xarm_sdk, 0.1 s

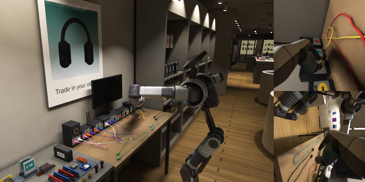R 417 -341 138, 61 44 -66, -50 86 11, 16, tips 21 33 153, 23 84 155, 9 54 92. L 816 -131 60, 76 -6 -65, -5 99 -15, 2, tips 19 -41 153, 25 -72 155, 9 -56 79. Base. Camera -318 1760 835, 49 -84 -24, -86 -50 1
right.set_servo_cartesian([416.8, -341.3, 137.9, 170.2, 47.7, -157.1])
right.set_gripper_position(113)
right.move_thumb(21.0, 32.6, 153.1)
right.move_index(23.2, 83.6, 154.5)
right.move_middle(8.8, 54.2, 92.4)
left.set_servo_cartesian([815.9, -130.7, 60.5, -167.1, 48.1, -167.5])
left.set_gripper_position(13)
left.move_thumb(18.9, -41.4, 152.7)
left.move_index(24.7, -71.7, 155.2)
left.move_middle(8.8, -55.5, 78.6)
base.move(0.0, 0.0, 0.0)

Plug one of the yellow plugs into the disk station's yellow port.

right.set_servo_cartesian([417.4, -341.8, 137.4, 170.1, 47.7, -157.2])
right.set_gripper_position(115)
right.move_thumb(21.3, 32.3, 153.1)
right.move_middle(8.8, 54.2, 92.6)
left.set_servo_cartesian([820.9, -131.2, 57.5, -167.1, 48.1, -168.0])
left.set_gripper_position(0)
left.move_thumb(23.8, -72.3, 140.8)
left.move_index(29.3, -42.8, 142.3)
base.move(0.1, -0.1, 0.0)
